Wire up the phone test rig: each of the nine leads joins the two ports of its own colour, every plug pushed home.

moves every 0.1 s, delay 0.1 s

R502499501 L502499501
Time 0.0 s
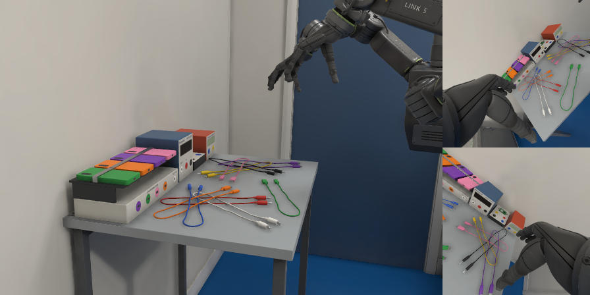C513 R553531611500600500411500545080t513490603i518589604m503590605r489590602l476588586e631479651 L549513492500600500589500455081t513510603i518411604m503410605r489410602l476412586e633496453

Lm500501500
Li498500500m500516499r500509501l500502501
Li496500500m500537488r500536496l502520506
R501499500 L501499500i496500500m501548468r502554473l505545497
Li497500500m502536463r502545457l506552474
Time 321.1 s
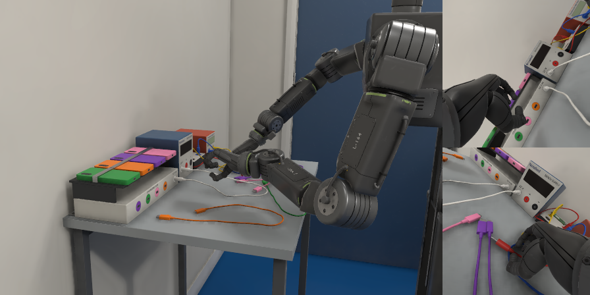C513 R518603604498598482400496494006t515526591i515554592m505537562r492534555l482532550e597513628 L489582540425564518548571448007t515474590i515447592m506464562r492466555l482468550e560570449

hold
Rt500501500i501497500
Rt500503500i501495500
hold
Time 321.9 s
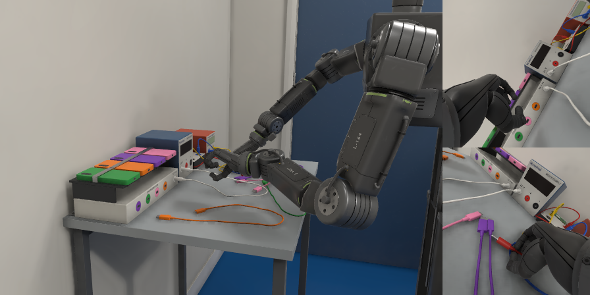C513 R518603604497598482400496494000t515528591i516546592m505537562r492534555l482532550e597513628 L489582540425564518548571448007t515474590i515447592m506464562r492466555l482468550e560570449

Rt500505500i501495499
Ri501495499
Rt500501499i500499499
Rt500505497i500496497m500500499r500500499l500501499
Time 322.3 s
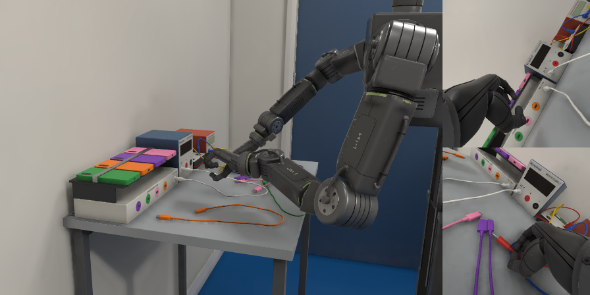C513 R518603604497598482400496494000t515530592i516543593m505537562r492534555l482532550e597513628 L489582540425564518548571448007t515474590i515447592m506464562r492466555l482468550e560570449

Rt500506496i501495496m500500497r500500497l501500498
Rt500506497
Rm500500497l501500498
Rm500500497r500500498l500500498
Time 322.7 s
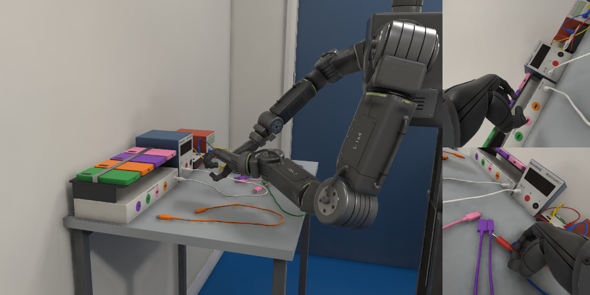C513 R518603604497598482400496494000t515530591i517543591m505537559r492534552l483533548e597513628 L489582540425564518548571448007t515474590i515447592m506464562r492466555l482468550e560570449

Rr500500498l500500498
Rm500500497r500500498l500500498
R500498498r500500498
R500496498m500500498l500501498
R500491498m500501498r500501498e498493501
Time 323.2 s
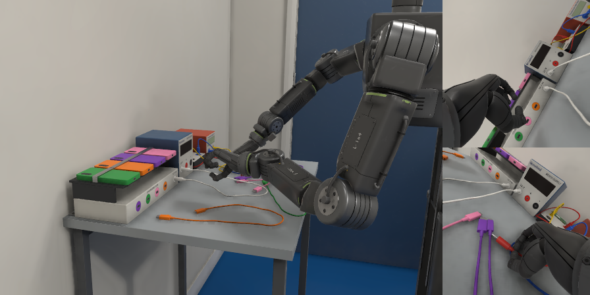C513 R518602604497598482400496494000t515531591i517543592m505537555r492534550l482533545e597513628 L489582540425564518548571448007t515474590i515447592m506464562r492466555l482468550e560570449

R501484499
R501480499l500501499
R501481498r499501499
R501486498
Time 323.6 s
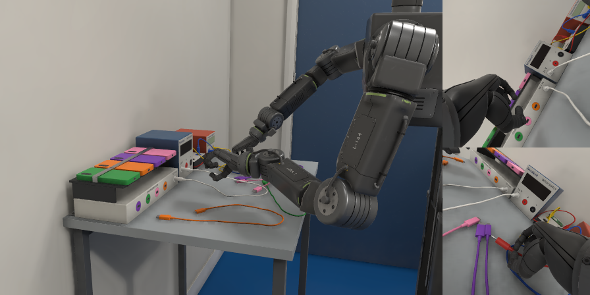C513 R518597604497598482400496494000t515531591i517543592m505538554r492535548l482534544e598509629 L489582540425564518548571448007t515474590i515447592m506464562r492466555l482468550e560570449

hold
hold
hold
hold
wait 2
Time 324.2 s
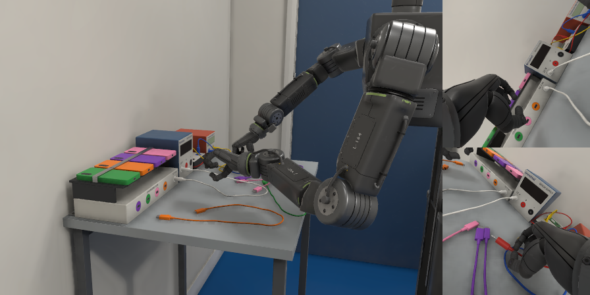C513 R518596604497598482400496494000t515531591i517543592m505538554r491535548l482534544e599508630 L489582540425564518548571448007t515474590i515447592m506464562r492466555l482468550e560570449

hold
R500496499500503499500
R499493498500507498500
R499486497499514495500
R498479497499521493500
R496473497499528491500
